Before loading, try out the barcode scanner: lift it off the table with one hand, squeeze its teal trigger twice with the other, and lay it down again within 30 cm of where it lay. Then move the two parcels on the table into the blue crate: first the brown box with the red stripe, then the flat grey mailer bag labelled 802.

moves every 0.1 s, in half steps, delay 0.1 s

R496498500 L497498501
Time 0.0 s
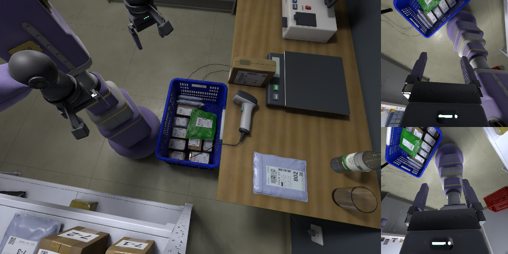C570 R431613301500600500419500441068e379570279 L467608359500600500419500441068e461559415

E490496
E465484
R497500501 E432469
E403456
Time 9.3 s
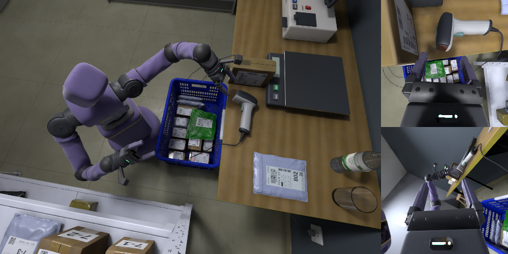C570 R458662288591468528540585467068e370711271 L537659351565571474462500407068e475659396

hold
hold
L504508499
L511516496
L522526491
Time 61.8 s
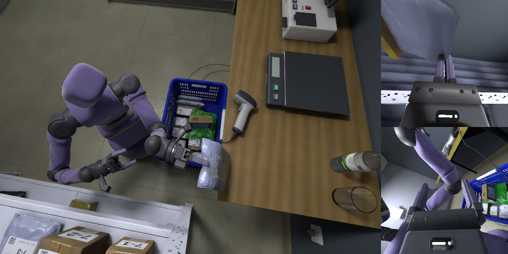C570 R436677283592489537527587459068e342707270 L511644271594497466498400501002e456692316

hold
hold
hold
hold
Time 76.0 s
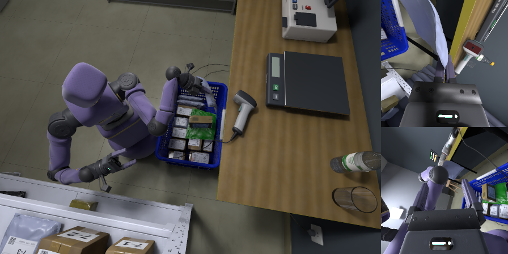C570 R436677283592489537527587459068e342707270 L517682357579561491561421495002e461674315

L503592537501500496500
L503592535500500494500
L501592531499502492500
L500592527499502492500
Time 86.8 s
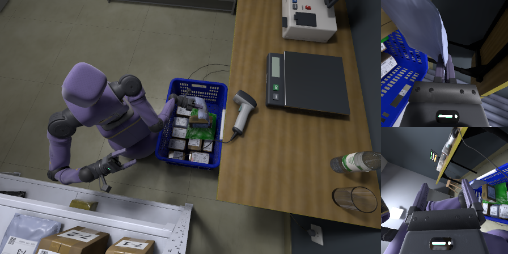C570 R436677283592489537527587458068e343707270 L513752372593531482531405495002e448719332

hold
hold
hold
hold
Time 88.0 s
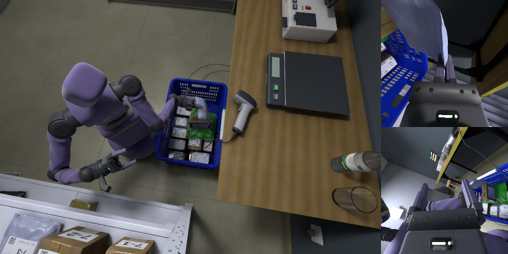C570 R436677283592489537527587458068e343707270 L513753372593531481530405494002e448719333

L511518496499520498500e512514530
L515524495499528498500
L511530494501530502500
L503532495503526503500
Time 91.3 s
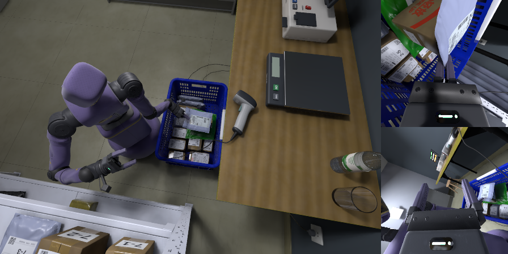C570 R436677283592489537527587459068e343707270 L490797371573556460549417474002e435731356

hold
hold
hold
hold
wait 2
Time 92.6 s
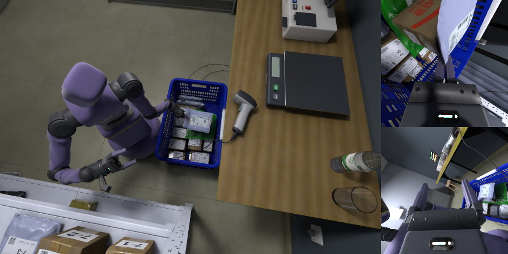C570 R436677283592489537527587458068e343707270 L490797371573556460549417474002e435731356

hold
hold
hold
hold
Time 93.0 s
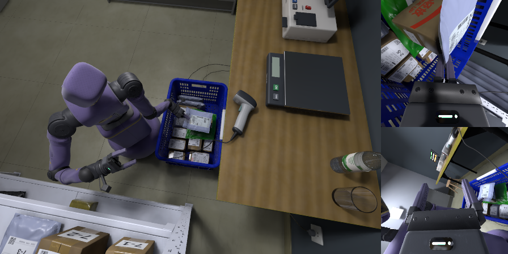C570 R436677283592489537527587459068e343707270 L490797371573556460549417474002e435731356

hold
hold
hold
hold
hold
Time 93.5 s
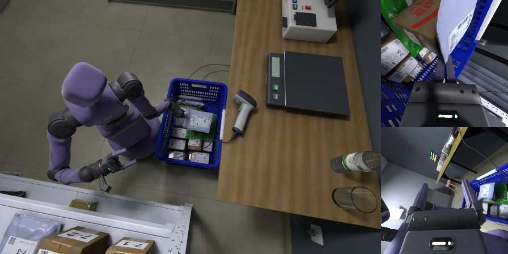C570 R436677283592489537527587459068e343707270 L490797371573556460549417474002e435731356

hold
hold
hold
hold
hold
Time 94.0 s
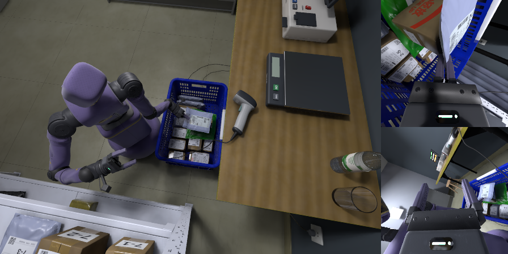C570 R436677283592489537527587459068e343707270 L490797371573556460549417474002e435731356

hold
hold
hold
hold
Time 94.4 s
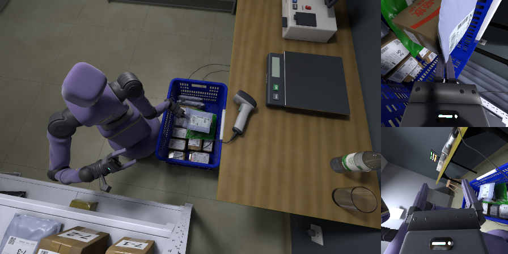C570 R436677283592489537527587459068e343707270 L490797371573556460549417474002e435731356

hold
hold
hold
hold
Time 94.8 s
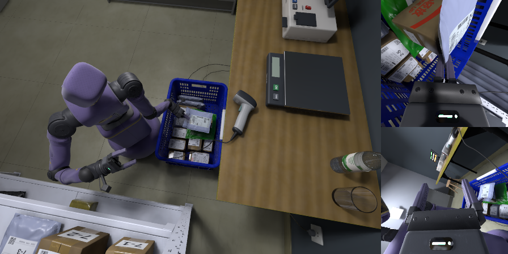C570 R436677283592489537527587458068e343707270 L490797371573556460549417474002e435731356

hold
hold
hold
hold
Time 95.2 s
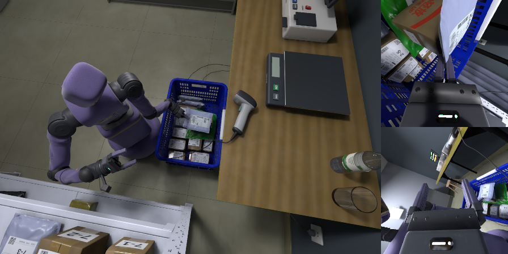C570 R436677283592489537527587458068e343707270 L490797371573556460549417474002e435731356

hold
hold
hold
hold
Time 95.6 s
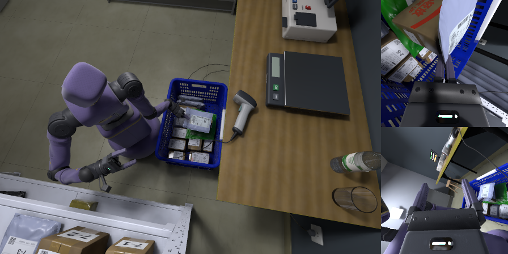C570 R436677283592489537527587459068e343707270 L490797371573556460549417474002e435731356

hold
hold
hold
hold
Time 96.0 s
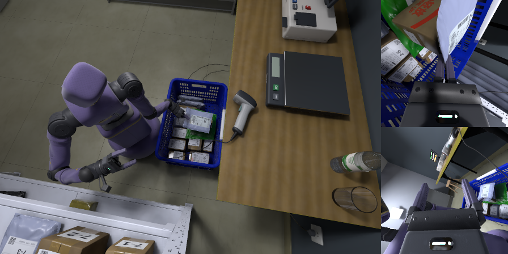C570 R436677283592489537527587459068e343707270 L490797371573556460549417474002e435731356

hold
hold
hold
hold
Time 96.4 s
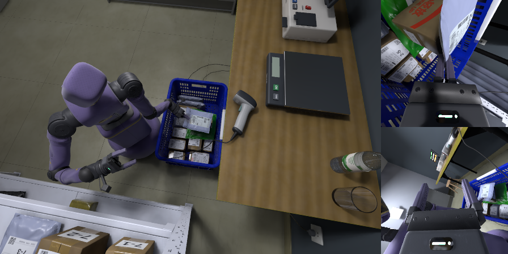C570 R436677283592489537527587459068e343707270 L490797371573556460549417474002e435731356

hold
hold
hold
hold
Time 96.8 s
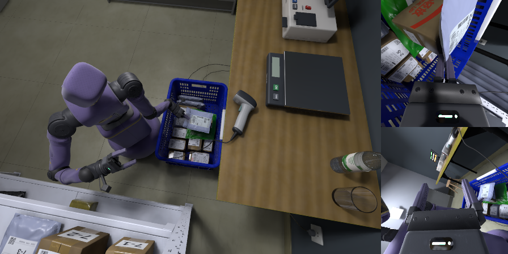C570 R436677283592489537527587459068e343707270 L490797371573556460549417474002e435731356

hold
hold
hold
hold
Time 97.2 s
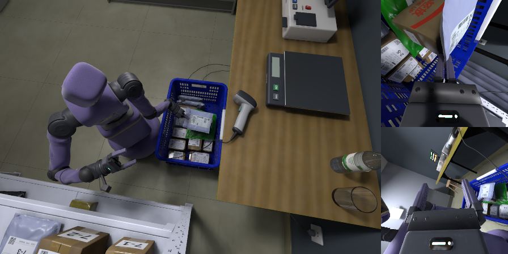C570 R436677283592489537527587459068e343707270 L490797371573556460549417474002e435731356

hold
hold
hold
hold
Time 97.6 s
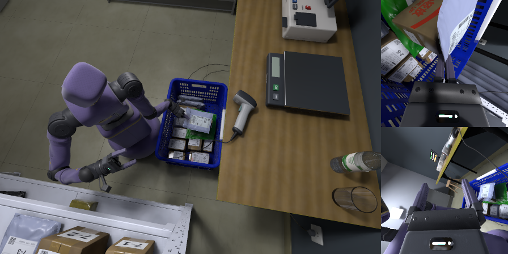C570 R436677283592489537527587458068e343707270 L490797371573556460549417474002e435731356

hold
hold
hold
hold
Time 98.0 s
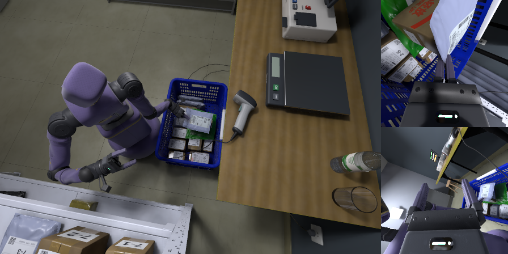C570 R436677283592489537527587459068e343707270 L490797371573556460549417474002e435731356

hold
hold
hold
hold
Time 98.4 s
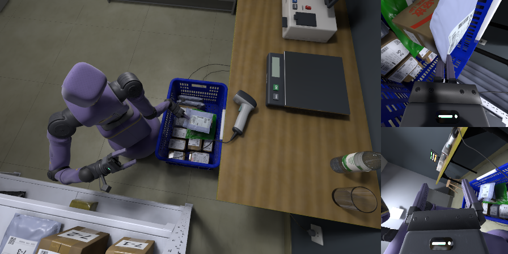C570 R436677283592489537527587458068e343707270 L490797371573556460549417474002e435731356

hold
hold
hold
hold
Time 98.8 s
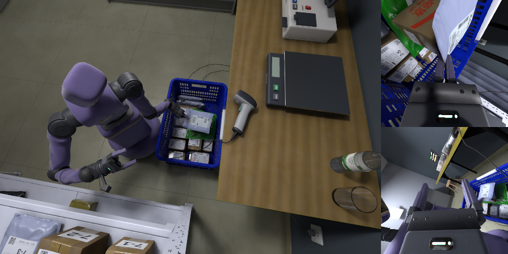C570 R436677283592489537527587459068e343707270 L490797371573556460549417474002e435731356

hold
hold
hold
hold
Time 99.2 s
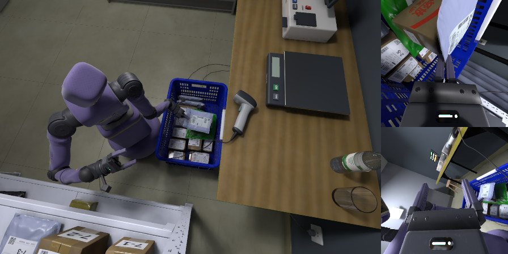C570 R436677283592489537527587459068e343707270 L490797371573556460549417474002e435731356

hold
hold
hold
hold
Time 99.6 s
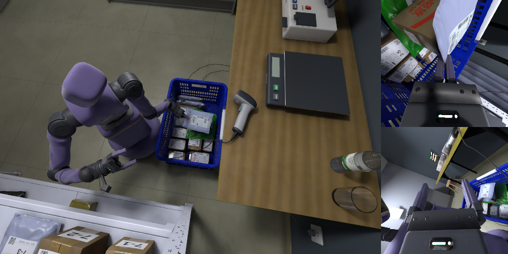C570 R436677283592489537527587458068e343707270 L490797371573556460549417474002e435731356

hold
hold
hold
hold
hold
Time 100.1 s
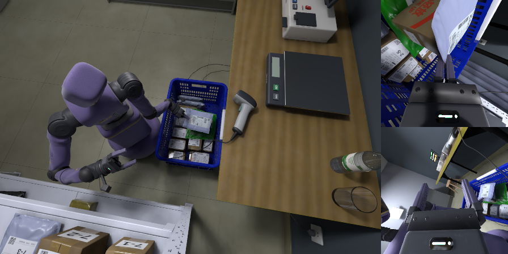C570 R436677283592489537527587458068e343707270 L490797371573556460549417474002e435731356

hold
hold
hold
hold
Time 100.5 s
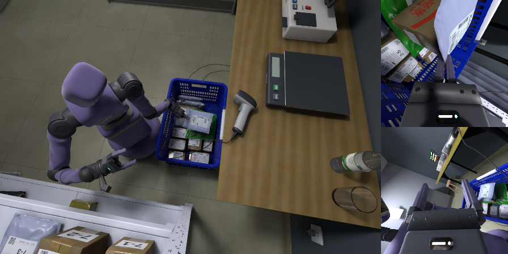C570 R436677283592489537527587459068e343707270 L490797371573556460549417474002e435731356

hold
hold
hold
hold
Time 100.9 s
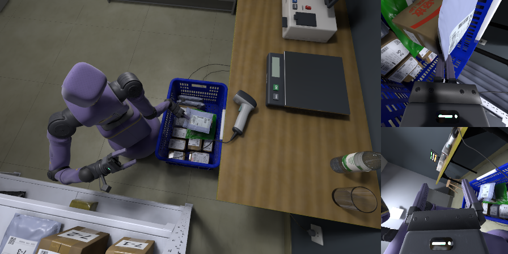C570 R436677283592489537527587459068e343707270 L490797371573556460549417474002e435731356

hold
hold
hold
hold
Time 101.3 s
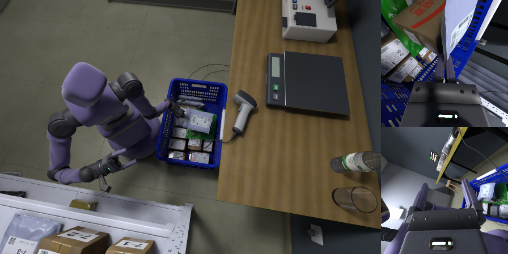C570 R436677283592489537527587458068e343707270 L490797371573556460549417474002e435731356

hold
hold
hold
hold
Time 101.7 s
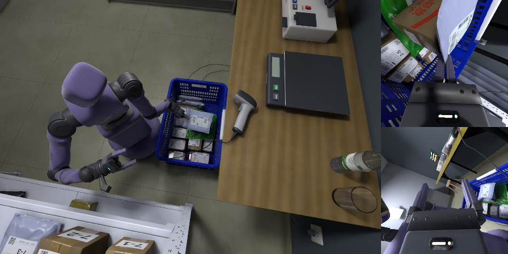C570 R436677283592489537527587458068e343707270 L490797371573556460549417474002e435731356

hold
hold
hold
hold
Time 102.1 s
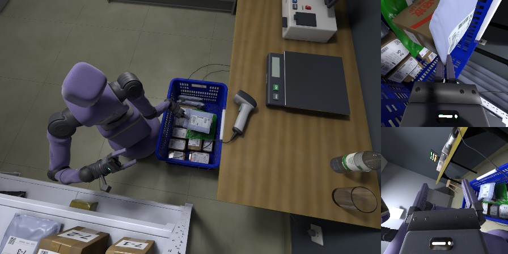C570 R436677283592489537527587459068e343707270 L490797371573556460549417474002e435731356

hold
hold
hold
hold
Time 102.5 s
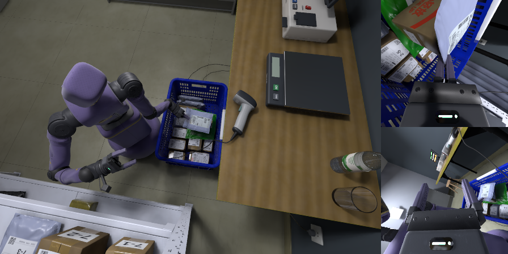C570 R436677283592489537527587459068e343707270 L490797371573556460549417474002e435731356

hold
hold
hold
hold
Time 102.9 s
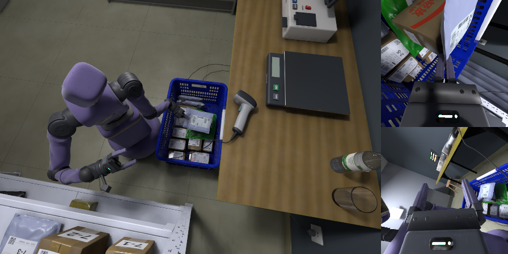C570 R436677283592489537527587459068e343707270 L490797371573556460549417474002e435731356

hold
hold
hold
hold
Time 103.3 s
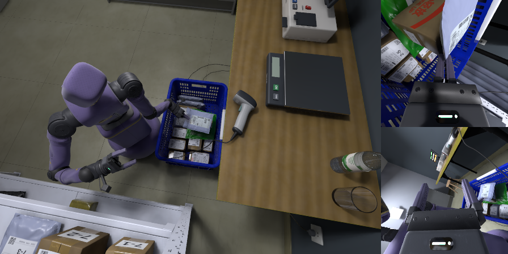C570 R436677283592489537527587458068e343707270 L490797371573556460549417474002e435731356

hold
hold
hold
hold
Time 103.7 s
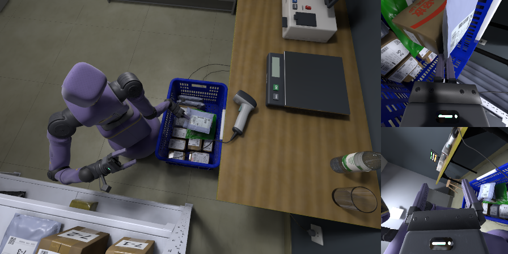C570 R436677283592489537527587459068e343707270 L490797371573556460549417474002e435731356

hold
hold
hold
hold
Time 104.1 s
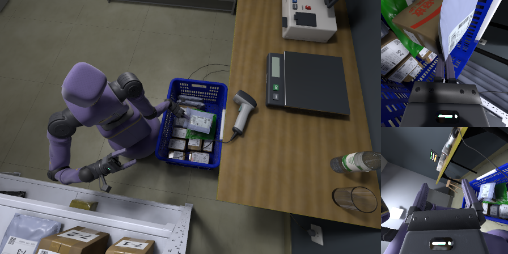C570 R436677283592489537527587458068e343707270 L490797371573556460549417474002e435731356

hold
hold
hold
hold
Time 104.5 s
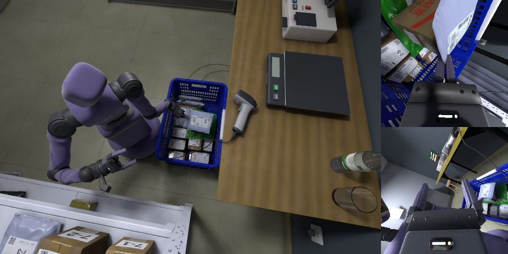C570 R436677283592489537527587458068e343707270 L490797371573556460549417474002e435731356

hold
hold
hold
hold
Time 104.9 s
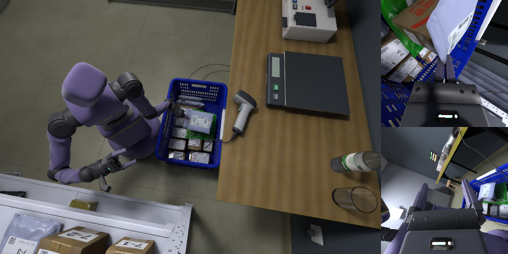C570 R436677283592489537527587458068e343707270 L490797371573556460549417474002e435731356

hold
hold
hold
hold
hold
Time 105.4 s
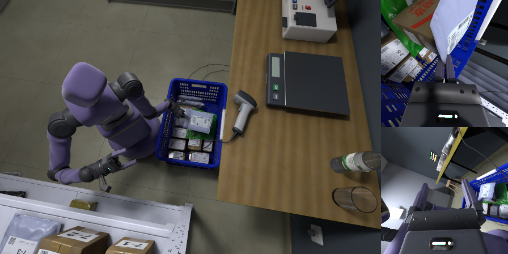C570 R436677283592489537527587459068e343707270 L490797371573556460549417474002e435731356

hold
hold
hold
hold
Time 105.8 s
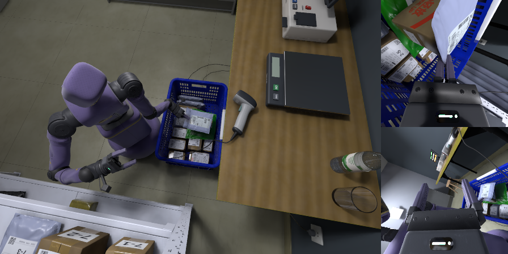C570 R436677283592489537527587459068e343707270 L490797371573556460549417474002e435731356

hold
hold
hold
hold
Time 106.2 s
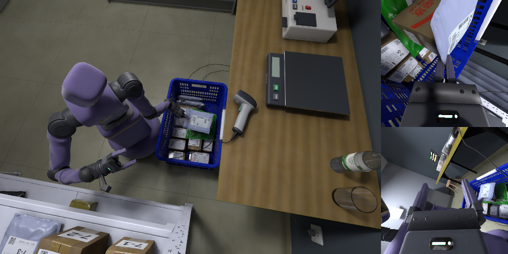C570 R436677283592489537527587458068e343707270 L490797371573556460549417474002e435731356

hold
hold
hold
hold
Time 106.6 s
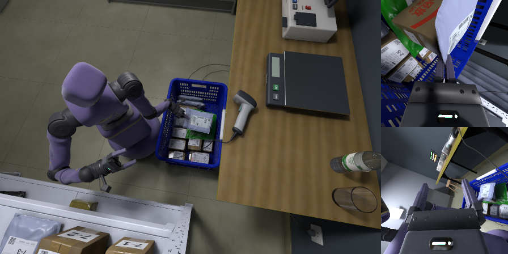C570 R436677283592489537527587458068e343707270 L490797371573556460549417474002e435731356

hold
hold
hold
hold
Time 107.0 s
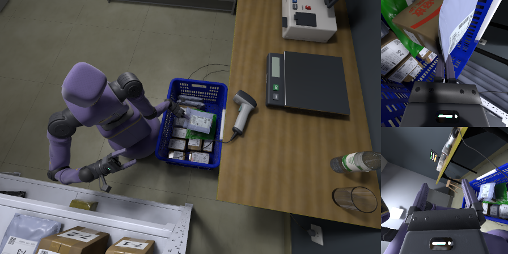C570 R436677283592489537527587459068e343707270 L490797371573556460549417474002e435731356

hold
hold
hold
hold
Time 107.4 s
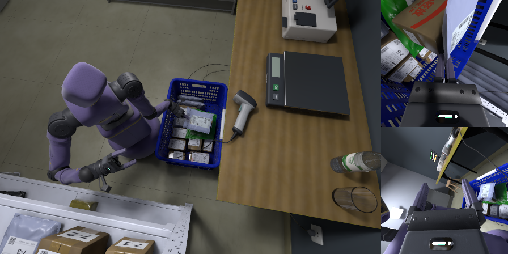C570 R436677283592489537527587458068e343707270 L490797371573556460549417474002e435731356

hold
hold
hold
hold
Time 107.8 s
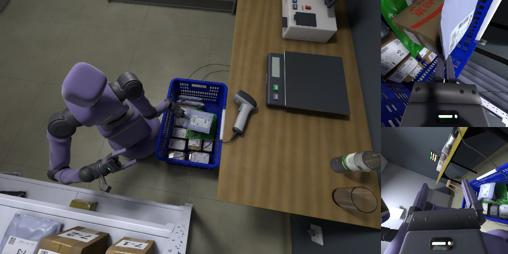C570 R436677283592489537527587458068e343707270 L490797371573556460549417474002e435731356

hold
hold
hold
hold
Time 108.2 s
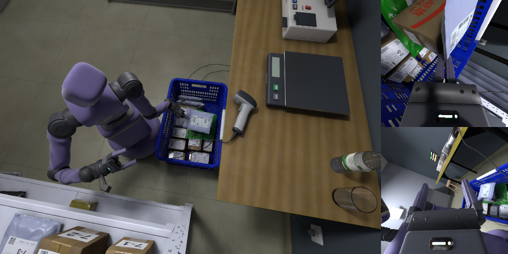C570 R436677283592489537527587459068e343707270 L490797371573556460549417474002e435731356

hold
hold
hold
hold
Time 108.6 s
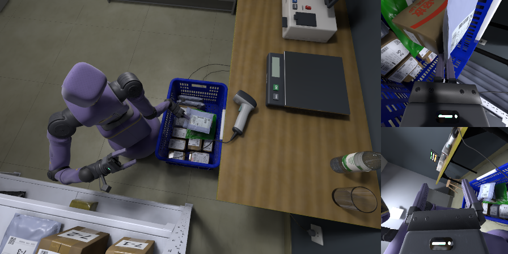C570 R436677283592489537527587459068e343707270 L490797371573556460549417474002e435731356

hold
hold
hold
hold
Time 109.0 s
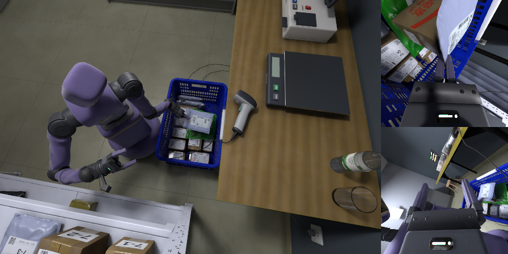C570 R436677283592489537527587458068e343707270 L490797371573556460549417474002e435731356

hold
hold
hold
hold
